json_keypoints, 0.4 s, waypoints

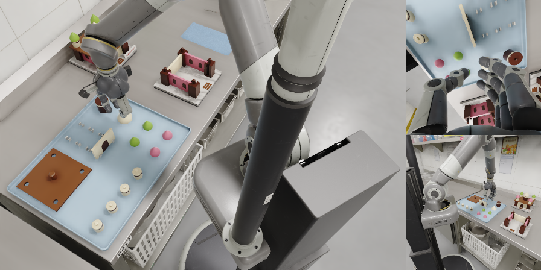R 520 244 144, 2 0 -100, 99 14 2, 19, tips 0 -22 176, 30 20 178, 0 20 178, -30 20 178. Base. Camera -227 360 1031, 49 -28 -83, -49 -87 1
{"arm": {"points": [517.3, 244.1, 264.2, 500.3, 241.6, 143.9, 538.7, 247.2, 144.6], "thumb": [0.0, -22.0, 176.4], "index": [30.3, 19.8, 178.5], "middle": [0.0, 20.1, 178.1], "ring": [-30.3, 19.8, 178.5]}, "base": [0.0, 0.0, 0.000]}

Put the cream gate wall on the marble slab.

{"arm": {"points": [490.7, 329.2, 227.0, 474.5, 320.0, 106.9, 507.8, 339.5, 107.1], "thumb": [0.0, -22.2, 176.4], "index": [30.3, 19.9, 178.4], "middle": [0.0, 19.9, 178.7], "ring": [-30.3, 19.9, 178.4]}, "base": [-0.1, 0.0, 0.000]}
